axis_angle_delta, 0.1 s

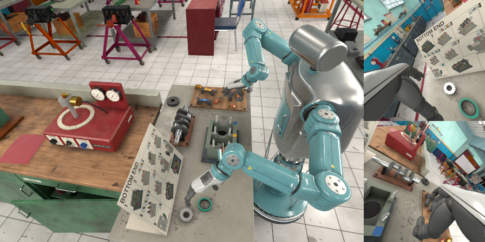R 406 -21 202, 1 1 -100, 90 -43 0, 21, tips 17 22 106, 17 72 108, 6 43 74. L 491 547 198, 0 0 -100, -81 -58 0, 96, tips 15 12 123, 21 -106 124, 4 -106 125. Base. Camera 434 907 938, 20 -69 -70, -98 -21 -7

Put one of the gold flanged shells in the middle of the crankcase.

right position: -1.0 -5.4 -2.0; rotation: 0.00 0.03 -1.00 17.5; gripper: 2.1; thumb: 0.0 0.0 0.0; index: 0.0 0.0 -0.1; middle: 0.0 0.0 0.0
left position: 0.0 0.0 0.0
base: 0.0 0.0 0.0
